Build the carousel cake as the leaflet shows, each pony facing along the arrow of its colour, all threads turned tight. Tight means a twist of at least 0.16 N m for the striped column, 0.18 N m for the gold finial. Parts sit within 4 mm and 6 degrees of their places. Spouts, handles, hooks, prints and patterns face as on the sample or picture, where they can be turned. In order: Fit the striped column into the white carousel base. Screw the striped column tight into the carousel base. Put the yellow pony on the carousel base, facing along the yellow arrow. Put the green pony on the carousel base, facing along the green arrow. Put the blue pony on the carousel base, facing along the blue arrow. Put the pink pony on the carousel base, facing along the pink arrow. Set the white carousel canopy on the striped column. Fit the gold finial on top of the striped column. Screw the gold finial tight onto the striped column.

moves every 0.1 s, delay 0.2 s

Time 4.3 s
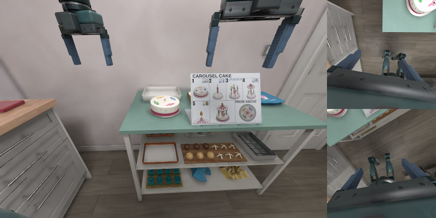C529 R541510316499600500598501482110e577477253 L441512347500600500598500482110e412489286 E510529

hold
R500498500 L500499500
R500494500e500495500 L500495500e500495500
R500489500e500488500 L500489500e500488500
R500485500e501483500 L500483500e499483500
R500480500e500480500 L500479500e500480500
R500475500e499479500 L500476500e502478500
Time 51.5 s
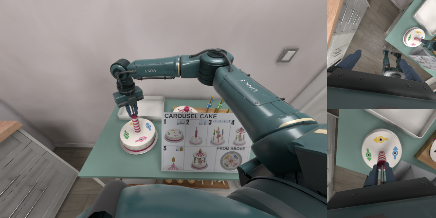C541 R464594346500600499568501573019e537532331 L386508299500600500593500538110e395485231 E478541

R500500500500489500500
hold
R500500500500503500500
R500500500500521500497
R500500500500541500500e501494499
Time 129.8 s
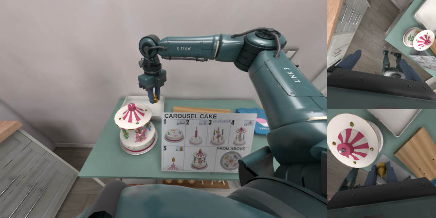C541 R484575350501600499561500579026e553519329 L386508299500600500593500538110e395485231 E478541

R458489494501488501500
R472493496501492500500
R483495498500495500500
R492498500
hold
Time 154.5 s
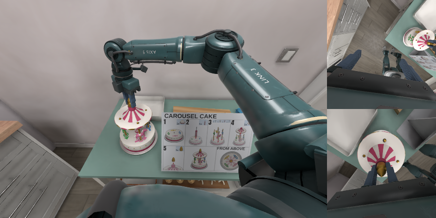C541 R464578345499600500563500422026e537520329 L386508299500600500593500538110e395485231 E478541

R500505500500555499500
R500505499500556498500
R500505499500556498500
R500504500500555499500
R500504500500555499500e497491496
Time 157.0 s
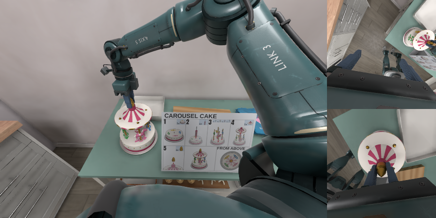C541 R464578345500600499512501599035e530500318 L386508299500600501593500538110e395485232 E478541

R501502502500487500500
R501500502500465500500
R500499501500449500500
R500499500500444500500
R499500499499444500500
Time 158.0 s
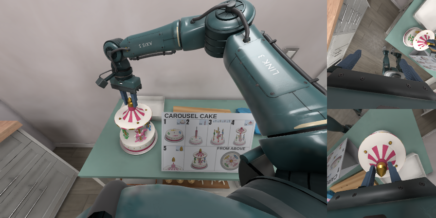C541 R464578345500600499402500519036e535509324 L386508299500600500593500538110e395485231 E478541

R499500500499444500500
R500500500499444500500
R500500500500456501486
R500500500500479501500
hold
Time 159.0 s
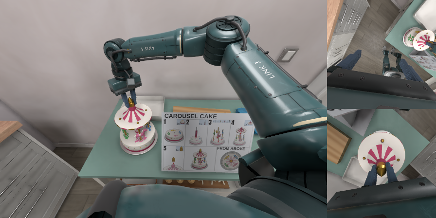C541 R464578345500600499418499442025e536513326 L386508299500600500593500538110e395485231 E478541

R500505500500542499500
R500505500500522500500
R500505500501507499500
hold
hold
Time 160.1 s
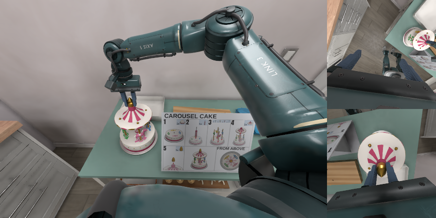C541 R464578345500600500400500495026e535510325 L386508299500600500593500538110e395485231 E478541

R500504500500521499500
R500504500500523499500
R500504500500524499500
R500504501500525499500
R500504501500519499500
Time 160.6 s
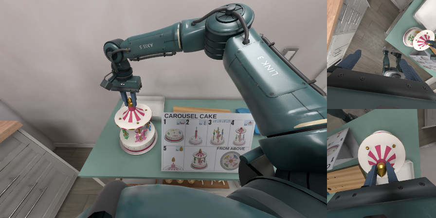C541 R464578345500600499402500522026e534509324 L386508299500600500593500538110e395485231 E478541

R501503500500510500500
hold
hold
hold
R500504500500510499500
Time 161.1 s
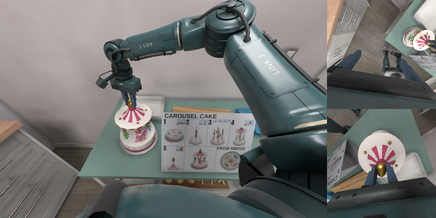C541 R464579345500600500409500541025e534508323 L386508299500600500593500538110e395485231 E478541

R500504500500517499500
R501504500500520499500
R501504501500520499500
R501504501499514499500
hold
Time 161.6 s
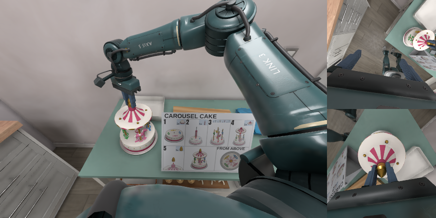C541 R464579345500600500421500561024e534507323 L386508299500600500593500538110e395485232 E478541

hold
R501504501500504499517
hold
hold
hold
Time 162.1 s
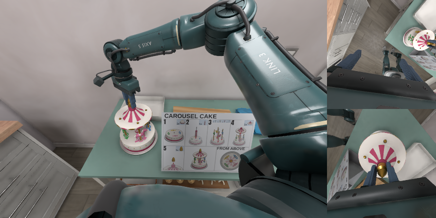C541 R464579345500600500424500565037e533507323 L386508299500600501593500538110e395485232 E478541

R500500501
R501495499500500500500
R500490499
R500483500
R501476500500500500529
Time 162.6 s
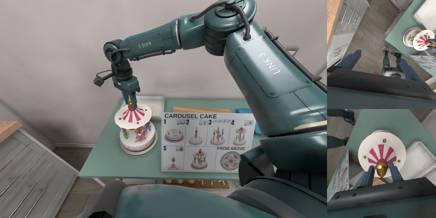C541 R464578345500600500425501566041e534506322 L386508299500600500593500538110e395485231 E478541

R508473498
R517474495e518483494
R530480493e530482494
R541486490
R548491488
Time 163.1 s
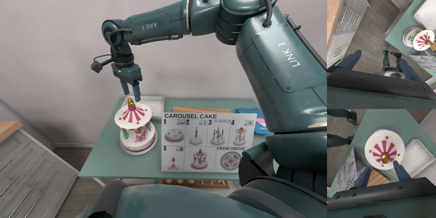C541 R472565343500600500425500566070e542499319 L386508299500600500593500538110e395485231 E478541

R550494487
R546496488
R538497490
R527498493
R517499496
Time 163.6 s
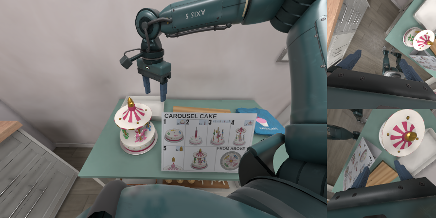C541 R496561337500600500425500566070e567495316 L386508299500600500593500538110e395485231 E478541

R508500498
hold
hold
hold
hold
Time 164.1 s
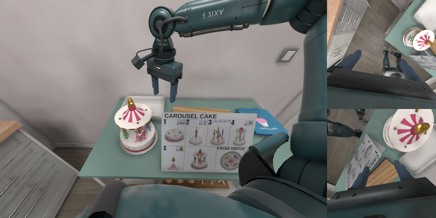C541 R500561336500600500425500566070e572495314 L386508299500600500593500538110e395485231 E478541

hold
hold
hold
hold
hold
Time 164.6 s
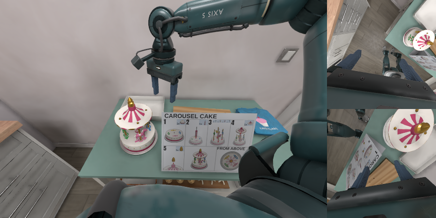C541 R500561336500600500425500566070e572495314 L386508299500600500593500538110e395485231 E478541

done
